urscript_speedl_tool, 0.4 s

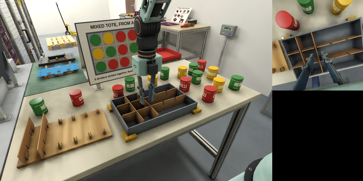R 31 359 514, 0 100 0, 90 0 44, 28. Base. Camera 436, -2 53 85, 100 4 0

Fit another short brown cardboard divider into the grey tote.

speedl(in_tool([0.009, -0.128, -0.105, 0.01, -0.01, 0.01]), a=5)
rq_move(203)
set_base([0.000, 0.000, 0.000])
